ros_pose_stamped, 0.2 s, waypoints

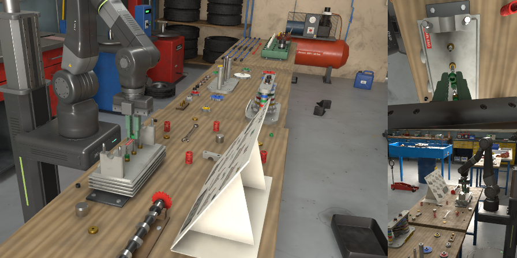R 357 -152 949, 0 0 -100, 100 1 0, 13. Base. Camera 797 -1052 1400, -25 88 -40, 96 29 5
pose: {position: {x: 0.3568, y: -0.1525, z: 0.9490}, orientation: {x: 0.704, y: 0.711, z: 0.000, w: 0.002}}
gripper: {position: 0.0131}
base: {forward: 0.0000, left: 0.0000, turn_left: 0.000}

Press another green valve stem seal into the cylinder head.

pose: {position: {x: 0.3584, y: -0.1512, z: 0.9481}, orientation: {x: 0.704, y: 0.711, z: -0.001, w: 0.002}}
gripper: {position: 0.0000}
base: {forward: 0.0000, left: 0.0001, turn_left: 0.000}
